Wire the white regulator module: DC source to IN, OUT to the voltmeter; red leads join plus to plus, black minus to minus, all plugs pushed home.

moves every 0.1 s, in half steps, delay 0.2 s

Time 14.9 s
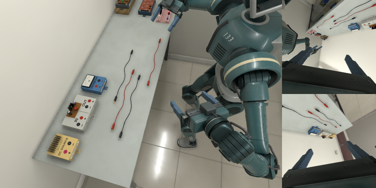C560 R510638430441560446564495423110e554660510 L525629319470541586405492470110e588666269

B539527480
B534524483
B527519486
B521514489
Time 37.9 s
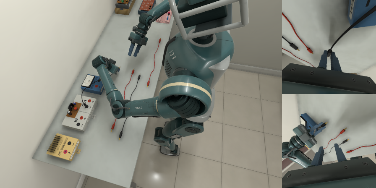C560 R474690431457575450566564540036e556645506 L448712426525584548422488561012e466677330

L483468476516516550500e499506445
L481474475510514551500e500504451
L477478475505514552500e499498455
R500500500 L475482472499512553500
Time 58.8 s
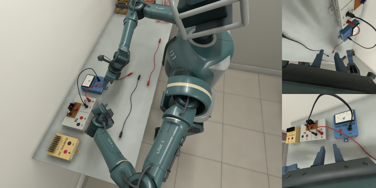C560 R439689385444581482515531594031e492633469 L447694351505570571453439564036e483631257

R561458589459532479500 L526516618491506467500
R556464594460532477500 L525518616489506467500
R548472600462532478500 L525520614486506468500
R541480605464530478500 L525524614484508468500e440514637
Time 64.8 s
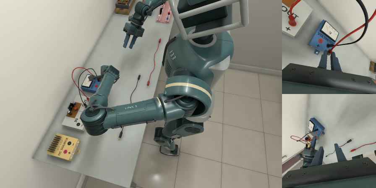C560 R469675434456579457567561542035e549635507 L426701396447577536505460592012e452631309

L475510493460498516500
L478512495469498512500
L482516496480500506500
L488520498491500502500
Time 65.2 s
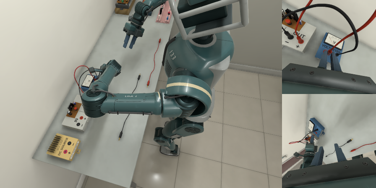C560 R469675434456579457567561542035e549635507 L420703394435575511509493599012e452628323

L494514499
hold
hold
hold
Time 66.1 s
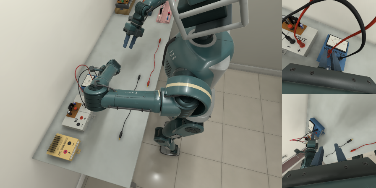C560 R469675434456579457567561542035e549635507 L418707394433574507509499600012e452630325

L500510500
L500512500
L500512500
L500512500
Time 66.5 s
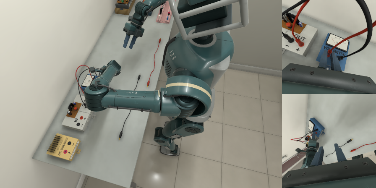C560 R469675434456579457567561542035e549635507 L418709394433574506508499600012e452631325

L500512500
L500514500
L500516500
L500516500
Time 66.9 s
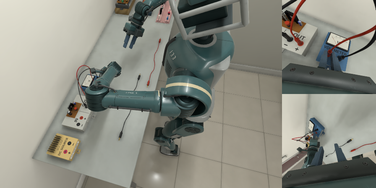C560 R469675434456579457567561542035e549635507 L418711394433574506509499600012e452632326

L500518500
L500522500
L500524500
L500524500
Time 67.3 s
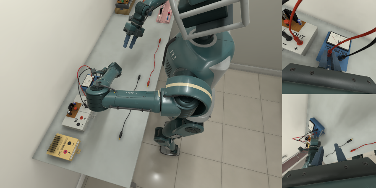C560 R469675434456579457567561542035e549635507 L418713394432573506508499600012e452634326

L500528500
L500534500
L500538500
L498504502499500496500
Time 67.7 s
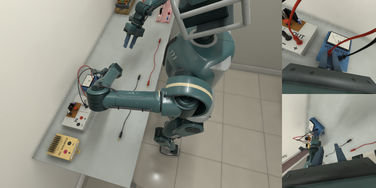C560 R469675433456579457567561542035e549635507 L418713394431572506508499600012e452634327

hold
hold
hold
hold
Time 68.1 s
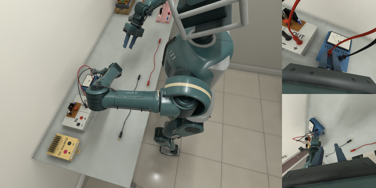C560 R469675434456579457567561542035e549635507 L417713394432573506508500600012e452634327

hold
L500498500501502496500
L500496500
L502494500
hold
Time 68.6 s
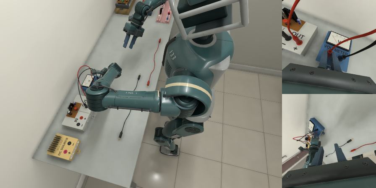C560 R469675434456579457567561542035e549635507 L417713394433574507509499600012e452634326

hold
L500500500
hold
hold
hold
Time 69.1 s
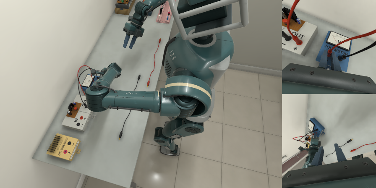C560 R469675434456579457567561542035e549635507 L417713394433574507509499600012e452634326

L500500500500500500514
hold
hold
hold
L504498499
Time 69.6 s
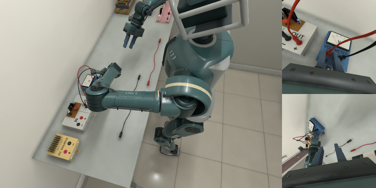C560 R469675434456579457567561542035e549635507 L417713394433574507509499600026e452634326

L515490497
L525480497
L540472494
L553462491500500500506
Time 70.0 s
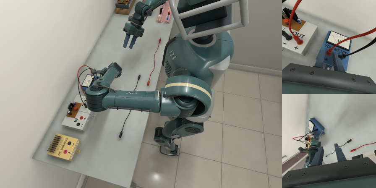C560 R469675434456579457567561542035e549635507 L420711394433574507509499600026e452632325

L566450489
L572440487498498500510
L572434487
L568434486500500498506
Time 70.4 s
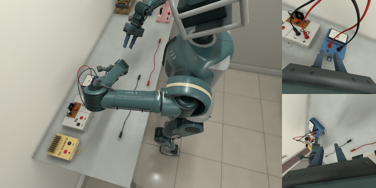C560 R469675434456579457567561542035e549635507 L432701392433574507509499600037e452625323

L556444487
L543456489500500500506
L528470494
L517482497
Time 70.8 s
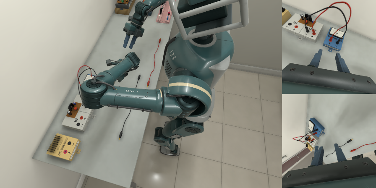C560 R469675434456579457567561542035e549635507 L446688389433574507509499600048e453618322

hold
L500498498
hold
L500500500
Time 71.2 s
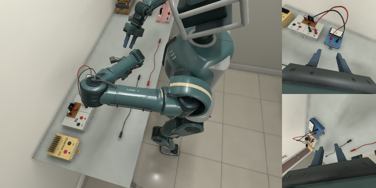C560 R469675434456579457567561542035e549635507 L449685388433574507509499600050e453616322

hold
B500503500
B499508500
B499514500
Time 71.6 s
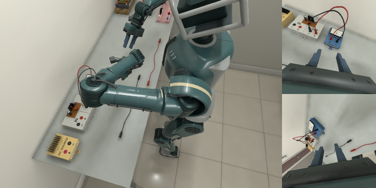C560 R469675433456579457567561542035e549635506 L449684388433574507509499600050e453616322

B498518500
B498522500
B498525500
B498529501
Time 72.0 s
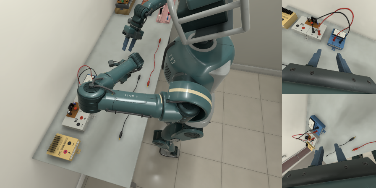C560 R467675426456579457567561542035e548635499 L448684380433574507509499600050e452616315

B497532501
B497533500
B497535500
B497536501
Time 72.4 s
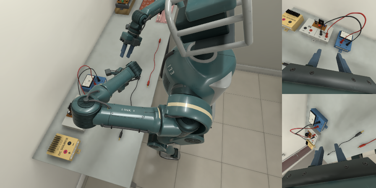C560 R465675412456579457567561542035e545635485 L446684366433574507509499600050e450616301

B496536501
B497536500
B497535500
B497533500
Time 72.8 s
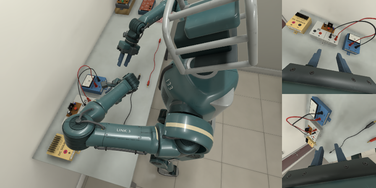C560 R462675396456579457567561542035e542635469 L443684350433574507509499600050e447616285

B497531500
B497529501
B498526501
B498521500
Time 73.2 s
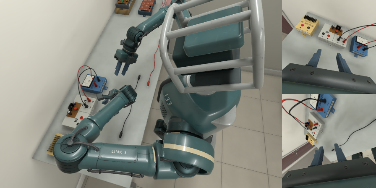C560 R460675382456579457567561543035e540635455 L440684336433574507509499600050e445616271

B499517500
B499513500
B499509500
hold
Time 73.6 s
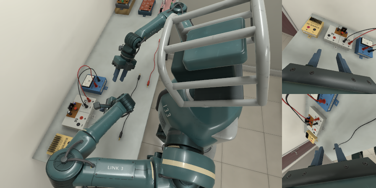C560 R458675374456579457567561543035e538635447 L439684328433574507509499600050e443616263

hold
hold
hold
hold
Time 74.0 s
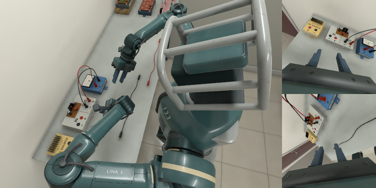C560 R458675373456579457567561543035e538635446 L439684327433574506509499600050e443616262

hold
hold
R488504498 L499500487502500498500
R476508489497502497500 L495500476507500497500
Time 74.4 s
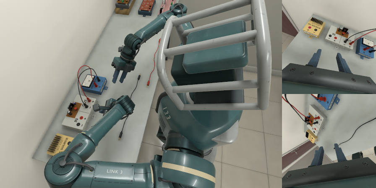C560 R458675373456579457567561543035e538635446 L439684327433574506509499600050e443616262

R480518467490510490500 L480504477518500494500
R491528445484518480500 L465508482531498488496
R501536427477524473500 L454510474539496480500
R511542419472528468500 L451510459544496475496
